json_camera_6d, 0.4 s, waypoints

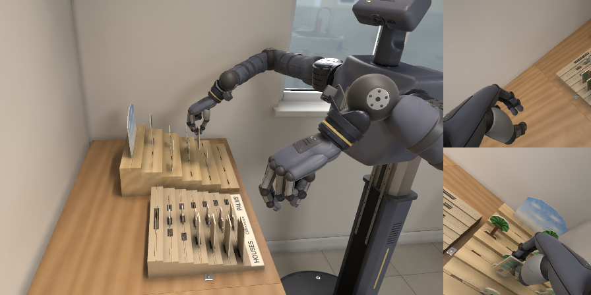R -89 -63 1295, -8 89 45, -98 0 -17, 0, tips 15 40 124, 24 52 125, 7 53 125, -10 42 56, -22 41 51. L 113 93 602, -6 89 44, 99 -2 15, 19, tips 15 -30 124, 24 -64 125, 7 -64 125, -10 -40 66, -21 -39 60. Base. Camera 1549, 6 -89 -45
{"right": {"position": [-0.089, -0.063, 1.295], "rotation": [0.156, 0.452, -0.878, -0.985, 0.001, -0.174], "gripper": 0.000, "thumb": [0.015, 0.040, 0.124], "index": [0.024, 0.052, 0.125], "middle": [0.007, 0.053, 0.125], "ring": [-0.010, 0.042, 0.056], "little": [-0.022, 0.041, 0.051]}, "left": {"position": [0.113, 0.093, 0.602], "rotation": [-0.145, -0.448, 0.882, 0.988, -0.015, 0.155], "gripper": 0.019, "thumb": [0.015, -0.030, 0.124], "index": [0.024, -0.064, 0.125], "middle": [0.007, -0.064, 0.125], "ring": [-0.010, -0.040, 0.066], "little": [-0.021, -0.039, 0.060]}, "base": [0.000, 0.000, 0.000]}

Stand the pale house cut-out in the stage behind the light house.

{"right": {"position": [-0.093, -0.023, 1.198], "rotation": [0.156, 0.451, -0.879, -0.984, -0.010, -0.180], "gripper": 0.000, "thumb": [0.017, 0.056, 0.118], "index": [0.022, 0.044, 0.122], "middle": [0.006, 0.046, 0.121], "ring": [-0.010, 0.043, 0.056], "little": [-0.022, 0.042, 0.051]}, "left": {"position": [0.113, 0.094, 0.601], "rotation": [-0.145, -0.449, 0.882, 0.988, -0.016, 0.154], "gripper": 0.019, "thumb": [0.015, -0.030, 0.124], "index": [0.024, -0.063, 0.125], "middle": [0.007, -0.064, 0.125], "ring": [-0.010, -0.040, 0.066], "little": [-0.022, -0.039, 0.059]}, "base": [0.000, 0.000, 0.000]}
